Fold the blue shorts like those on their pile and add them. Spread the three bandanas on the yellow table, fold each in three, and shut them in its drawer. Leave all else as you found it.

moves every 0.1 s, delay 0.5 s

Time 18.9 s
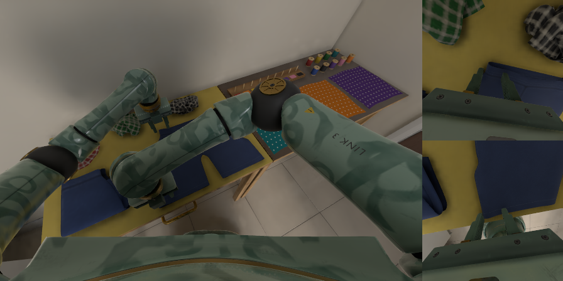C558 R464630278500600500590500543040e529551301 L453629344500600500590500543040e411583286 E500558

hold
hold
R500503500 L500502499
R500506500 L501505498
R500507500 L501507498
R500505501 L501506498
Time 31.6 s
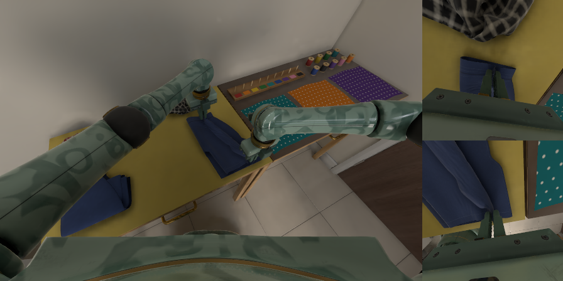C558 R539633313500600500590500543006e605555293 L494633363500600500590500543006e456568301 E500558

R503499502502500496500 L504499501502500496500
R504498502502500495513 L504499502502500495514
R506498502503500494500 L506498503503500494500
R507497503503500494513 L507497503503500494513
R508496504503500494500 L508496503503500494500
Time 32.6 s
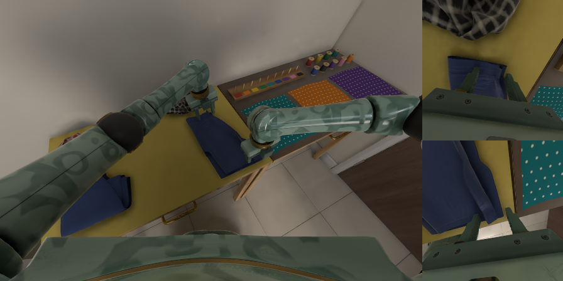C558 R543632315514599507589484543056e602553295 L498632365514599507589484542056e452571300 E500558

R508500505 L511499501
R507500505 L511499501
R507499505 L510499502
R507499504 L510499501
R507499505 L510500501
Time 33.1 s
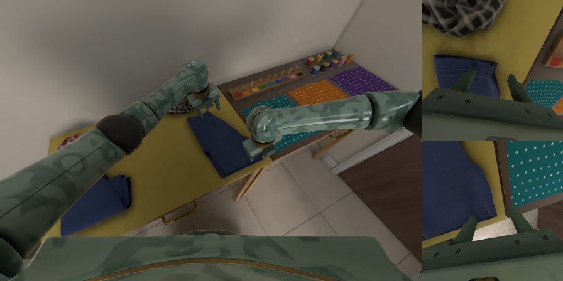C558 R547631317523597511587475542070e601551297 L502631367523597511587475542069e451573300 E500558

R507500504 L509500501
R504500502 L505499500
hold
R500499500 L500499500
hold
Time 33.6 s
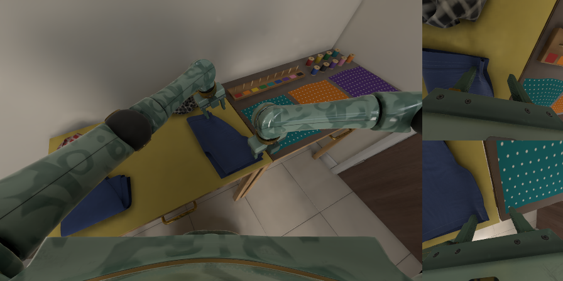C558 R552631320523597511587475542070e603551295 L508630367523597511587474541069e457569300 E500558

hold
hold
hold
hold
R499499499
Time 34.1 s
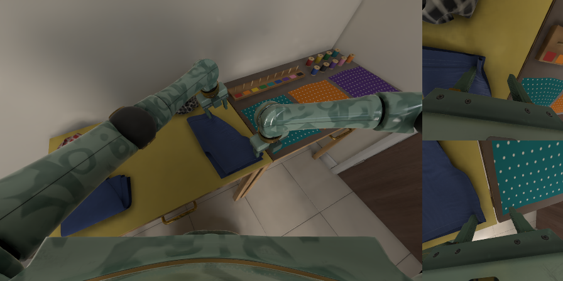C558 R553631321523597511587475542070e605551294 L510630368523597511587474541069e460567300 E500558

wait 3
R501495500 L503498502504500498500
R502491500 L505496503507499496500
R502488500 L506495503508499496500
R502488500500499500500 L506493502508500496500
R501488501498497502500 L503491497505504499500
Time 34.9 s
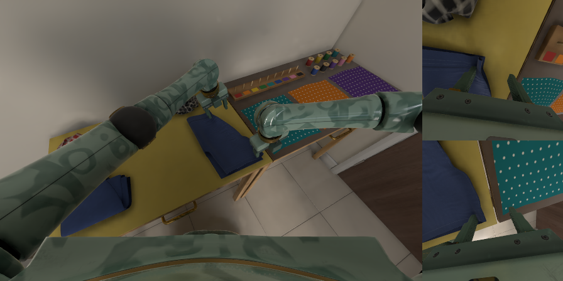C558 R553631321523597511587475542070e604550295 L510630368523597511587474542069e460567300 E500558

R500489501496494505500 L499489491502507502500
R499488501495493506500 L498488488500509503500
R499488501496492506500 L497488487499509503500
R499488502496492507500 L497488487499509504500
R499490501495492506500 L497488487500509504500
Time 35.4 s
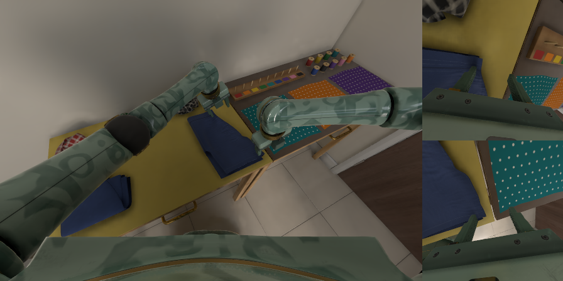C558 R554626321523597511587475542070e606548294 L513628369528593522585465539069e454573299 E500558

R497494503497489504500 L496492485501512503500
R493498505499486503497 L494498483501514503500
R491500506499484502500 L494501483501515504500
R491501507499483502500 L495500483502516504497
R492501506499484502500 L494500483502516503500
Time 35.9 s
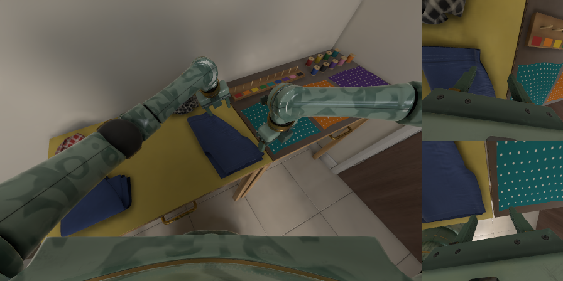C558 R553620322511599506583488555070e611545291 L512622363527595519592469525069e450575298 E500558

R492501506499484502500 L494500483502515503500
R491501506500484502500 L494500483502515503500
R491501506500484502497 L495500482501515503500
R492500506499484502500 L494500483501515504500
R492501506499484502500 L495499483502516504497
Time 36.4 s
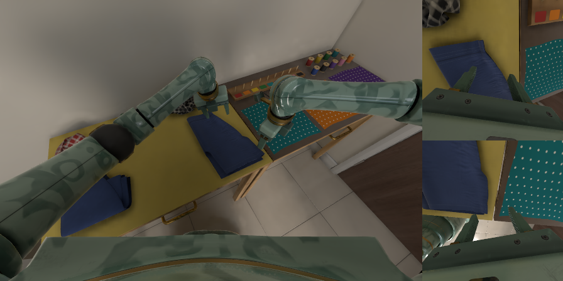C558 R550619325504600503566495575067e610546291 L509621355525596515597475500068e444578297 E500558

R492501506500484503500 L494500483502516503500
R492500506500484503500 L494500483502515503500
R492500506499484502500 L494500483502515503500
R491501506499484502500 L495500483501515504500
R491501506500483502497 L494500483501515504500
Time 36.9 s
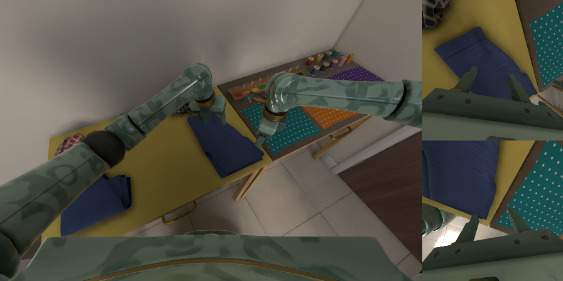C558 R546620328500600502541498591064e608549293 L506621346523597512594481472066e437581295 E500558

R492501505500483502500 L494499483502516503497
R492500505499484502500 L494500483502516503500
R492500506499484502500 L494500483502515503500
R492501506500484502500 L494500483502515504500
R491502505500485502500 L495501484501515504500
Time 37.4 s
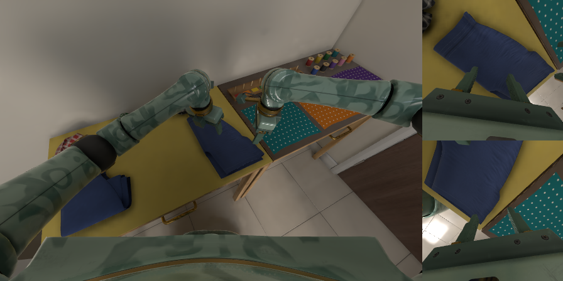C558 R541621332495600500512501599064e604551294 L503621337520598510583488445063e432583293 E500558

R491505504500488502500 L498504489501512503500
R490509502500490502500 L501508495501509502500
R490511502500492502500 L503511498500508502500
R490511502500493502500 L503512498500508502500
R489511501501493502500 L503511498500507502500
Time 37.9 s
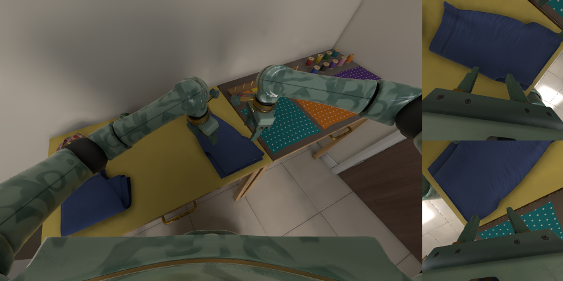C558 R537621335491600496481502598061e600554296 L499621328517598509564496423060e427584292 E500558

R490510500501493502500 L503510498500507502500
R494505500 L502506499
R498502500500498500500
hold
hold
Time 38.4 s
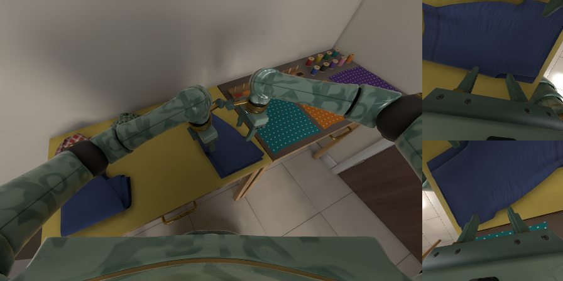C558 R532626337489599494463502593061e595558298 L499626325514599507549499413060e427585291 E500558

R500504499 L500504499
R499508499 L501508500
R498510499 L502510500
R498509500 L502510500
R499508500 L501508500
